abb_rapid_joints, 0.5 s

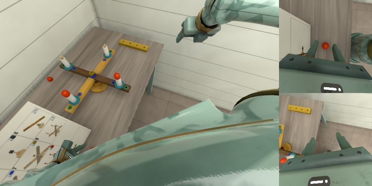R joints 79 83 -76 134 90 -98 -77, 412 -380 317, 47 -17 -86, -35 -94 -1, 68. L joints 52 66 -122 135 7 -51 -111, 202 187 56, 30 -40 -87, -81 -58 -1, 46. Torso joints 420. Base. Camera 99 -25 638, 43 -18 -89, -39 -92 0
T_ROB_R: MoveAbsJ [79.2,83.2,-75.7,134.0,89.8,-97.6,-77.4], vmax, fine, tool0;
T_ROB_R: g_MoveTo 68.4;
T_ROB_L: MoveAbsJ [52.0,65.7,-121.6,135.4,6.6,-50.8,-110.9], vmax, fine, tool0;
T_ROB_L: g_MoveTo 46.4;
Set_torso [420.4];
Set_base [0.0,0.0,0.0];

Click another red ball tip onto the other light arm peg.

T_ROB_L: MoveAbsJ [47.1,61.8,-120.4,128.4,0.8,-48.2,-107.4], vmax, fine, tool0;
Set_base [0.1,-0.1,0.0];
